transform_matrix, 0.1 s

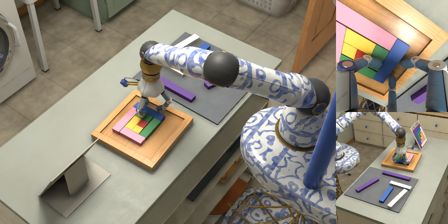R 534 192 39, -1 9 -100, 8 -99 -9, 46, tips 0 -31 133, 27 16 133, -27 15 132. Base. Camera -225 1037 1315, 41 -51 -75, -79 -62 -1
matrix: 0.997 0.080 -0.008 0.534 0.080 -0.993 0.088 0.192 -0.001 -0.089 -0.996 0.039; gripper: 0.046; thumb: 0.000 -0.031 0.133; index: 0.027 0.016 0.133; middle: -0.027 0.015 0.132
base: 0.000 0.000 0.000

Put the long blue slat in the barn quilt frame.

matrix: 0.995 0.097 -0.010 0.535 0.097 -0.991 0.088 0.184 -0.001 -0.088 -0.996 0.049; gripper: 0.047; thumb: 0.000 -0.032 0.133; middle: -0.028 0.015 0.132
